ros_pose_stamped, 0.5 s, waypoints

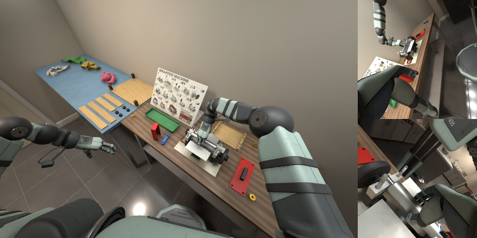R 490 -58 116, -1 -7 -100, -92 40 -1, 32, tips 13 16 104, 18 60 106, 3 60 106, -11 60 102. L 299 395 184, 0 0 -100, -42 91 0, 81, tips 13 9 104, 20 -87 105, 6 -88 105, -8 -34 55. Base. Camera 131 17 685, 65 12 -75, 18 -98 0
right_pose: {position: {x: 0.4901, y: -0.0578, z: 0.1160}, orientation: {x: 0.547, y: -0.836, z: 0.024, w: 0.023}}
right_gripper: {position: 0.0317}
right_thumb: {thumb_x: 0.0133, thumb_y: 0.0161, thumb_z: 0.1043}
right_index: {index_x: 0.0180, index_y: 0.0603, index_z: 0.1059}
right_middle: {middle_x: 0.0033, middle_y: 0.0603, middle_z: 0.1056}
right_ring: {ring_x: -0.0106, ring_y: 0.0605, ring_z: 0.1024}
left_pose: {position: {x: 0.2988, y: 0.3952, z: 0.1838}, orientation: {x: -0.214, y: 0.977, z: -0.001, w: 0.002}}
left_gripper: {position: 0.0806}
left_thumb: {thumb_x: 0.0128, thumb_y: 0.0089, thumb_z: 0.1037}
left_index: {index_x: 0.0202, index_y: -0.0868, index_z: 0.1051}
left_middle: {middle_x: 0.0058, middle_y: -0.0880, middle_z: 0.1052}
left_ring: {ring_x: -0.0083, ring_y: -0.0338, ring_z: 0.0554}
base: {forward: 0.0000, left: 0.0000, turn_left: 0.000}

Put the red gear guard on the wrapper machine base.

right_pose: {position: {x: 0.4900, y: -0.0576, z: 0.1164}, orientation: {x: 0.547, y: -0.836, z: 0.024, w: 0.023}}
right_gripper: {position: 0.0408}
right_thumb: {thumb_x: 0.0130, thumb_y: 0.0118, thumb_z: 0.1041}
right_index: {index_x: 0.0180, index_y: 0.0664, index_z: 0.1054}
right_middle: {middle_x: 0.0033, middle_y: 0.0661, middle_z: 0.1050}
right_ring: {ring_x: -0.0106, ring_y: 0.0667, ring_z: 0.1024}
left_pose: {position: {x: 0.2988, y: 0.3954, z: 0.1839}, orientation: {x: -0.214, y: 0.977, z: -0.001, w: 0.002}}
left_thumb: {thumb_x: 0.0128, thumb_y: 0.0090, thumb_z: 0.1041}
left_index: {index_x: 0.0202, index_y: -0.0872, index_z: 0.1053}
left_middle: {middle_x: 0.0058, middle_y: -0.0883, middle_z: 0.1059}
left_ring: {ring_x: -0.0083, ring_y: -0.0338, ring_z: 0.0555}
base: {forward: 0.0001, left: 0.0000, turn_left: 0.000}
